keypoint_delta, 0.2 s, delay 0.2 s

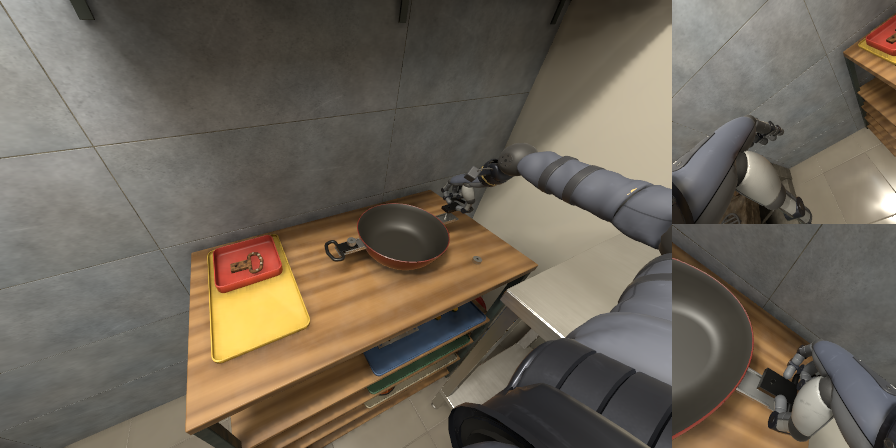R 357 423 603, 0 100 0, -36 0 93, 14, tips 17 26 107, 18 65 109, 6 45 62, -10 42 56, -22 42 51. L -535 272 -19, 1 100 0, 45 0 -89, 96, tips 15 12 123, 21 -106 124, 4 -106 125, -13 -107 122, -28 -104 102. Base. Head -27 39. Camera 528, 0 63 78, 100 0 0

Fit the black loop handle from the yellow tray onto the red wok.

R499519500495501513505500486t500507497i502490495m500500500r500500500l500500500 L500500500 B500500500
